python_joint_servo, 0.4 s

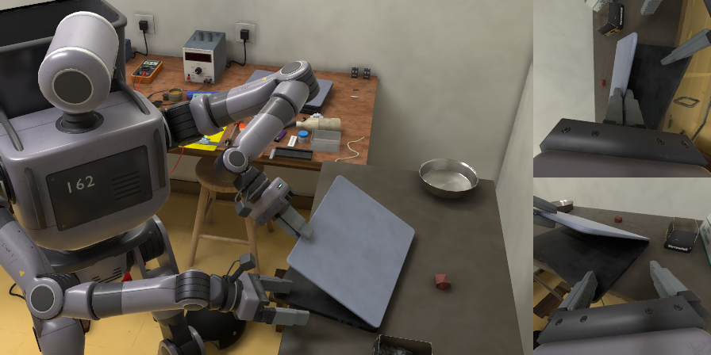R joints 60 -12 -52 57 -114 40 -37, 561 218 39, 33 87 -36, 94 -30 15, 94. L joints 129 50 -122 128 -124 88 18, 480 301 119, 70 41 -58, -49 -31 -81, 8. Torso joints 356. Camera 1239 -305 943, -68 46 -58, 55 83 1
right.servo_j([1.054, -0.202, -0.906, 0.998, -1.982, 0.690, -0.641])
right.gripper.move(0.094)
left.servo_j([2.257, 0.880, -2.136, 2.236, -2.169, 1.540, 0.313])
left.gripper.move(0.008)
torso.move(0.356)

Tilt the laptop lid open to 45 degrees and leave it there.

right.servo_j([1.053, -0.208, -0.916, 0.983, -1.992, 0.688, -0.648])
left.servo_j([2.298, 0.903, -2.080, 2.095, -2.017, 1.487, 0.129])
left.gripper.move(0.007)
